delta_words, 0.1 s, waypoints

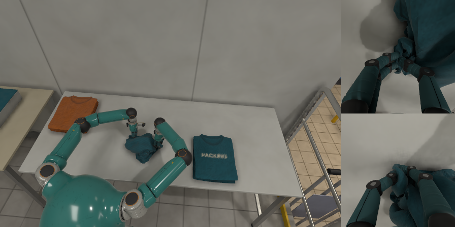R -24 1292 864, 1 100 0, -53 0 -85, 0, tips 0 -1 145, 12 10 149, -12 19 143. L -210 1290 939, 0 100 0, 1 0 -100, 0, tips 0 9 145, 12 -5 147, -12 -3 146. Base. Camera 1332, 3 74 67, 100 -4 0

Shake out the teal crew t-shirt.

R up 17 near 1 open 1t500527480i500467483m500494497 L left 1 up 17 ccw 1t500471481i500524487m500522487
